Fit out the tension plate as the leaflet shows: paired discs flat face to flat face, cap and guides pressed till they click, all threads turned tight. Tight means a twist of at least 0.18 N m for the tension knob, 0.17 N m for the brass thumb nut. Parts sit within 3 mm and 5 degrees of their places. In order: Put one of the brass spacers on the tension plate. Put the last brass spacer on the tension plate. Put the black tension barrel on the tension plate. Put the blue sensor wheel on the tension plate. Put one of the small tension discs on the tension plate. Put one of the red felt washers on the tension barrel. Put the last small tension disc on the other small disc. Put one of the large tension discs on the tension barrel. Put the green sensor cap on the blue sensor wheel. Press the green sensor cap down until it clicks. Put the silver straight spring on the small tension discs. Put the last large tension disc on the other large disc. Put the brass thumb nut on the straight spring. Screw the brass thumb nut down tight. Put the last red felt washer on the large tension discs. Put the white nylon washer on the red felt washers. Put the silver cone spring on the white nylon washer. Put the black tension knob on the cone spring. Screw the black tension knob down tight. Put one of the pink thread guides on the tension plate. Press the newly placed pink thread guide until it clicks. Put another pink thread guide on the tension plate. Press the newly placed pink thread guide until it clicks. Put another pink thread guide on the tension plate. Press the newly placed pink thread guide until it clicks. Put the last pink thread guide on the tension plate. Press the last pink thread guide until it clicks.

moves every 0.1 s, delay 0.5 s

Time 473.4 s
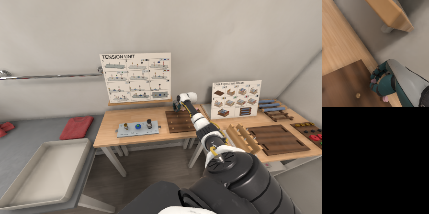C542 R534661415500600500447500585008t515533624i524556626m506557626r490540566l479539560e555607316 E463541

R500498498t500507498m500495498r500500497l501501497
Rr500500497l501501498
R500498497l501501498
Rr500500497l500500498
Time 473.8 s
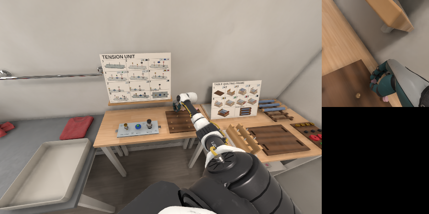C542 R534661415500600500447500585007t515534624i524555625m506556625r490540566l479539559e555607316 E463541

hold
Rt500508498i499496499m499494498r500501497l500500498
Rt500509497i499495498m499494497l500501498
R500493498t500510497m499493497r500501498
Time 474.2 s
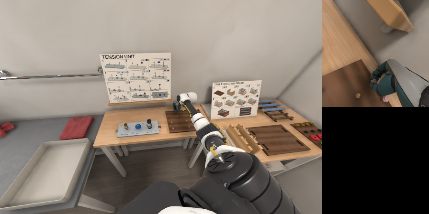C542 R534661415500600500447500585006t516535624i524555625m507556625r490540561l479540555e555607316 E463541

R500484498i499495498r500501498l500501498
R500478496500502500500
R501480493500505500500t500506498i500497499m500495498r499501499
R502484484500509500500r499502500
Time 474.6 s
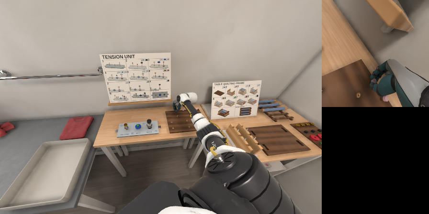C542 R534661415500600500447500585006t516535624i524555626m506556626r490541558l479540553e555607316 E463541

R503484471500513500500i499498499
R503484459500514500500t500507498r500501500
R500485452500514500500t500508498i499497499m500494497
R493485451500513500500t500509497i499496499
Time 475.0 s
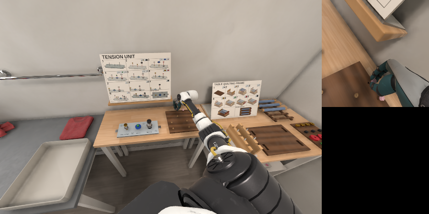C542 R534654414500600500450500586005t516535624i524554625m506555625r490542556l478542551e560606314 E463541

R481484455499513501500t500510497
R470483466499512501500
R460481479499511500500
R454481489499509500500t499509497m500493496
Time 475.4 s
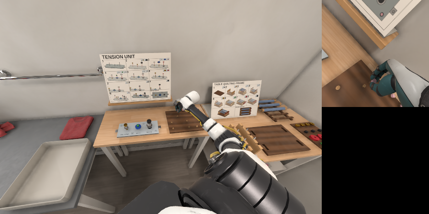C542 R535649401501600500465500594005t516535624i523555625m506555625r490543556l478542551e573606306 E463541

R450482493500508500500
R449485494500507499500
R449488492499507499500
R456491491499507499500
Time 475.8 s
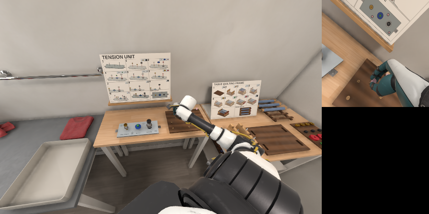C542 R524642384500600501485499599005t516536624i523554625m506555625r490543556l478542551e577610298 E463541

R468495492500507500500t499509498
R481497494500506500500t499506498i500498499m500495498
R492498496
hold
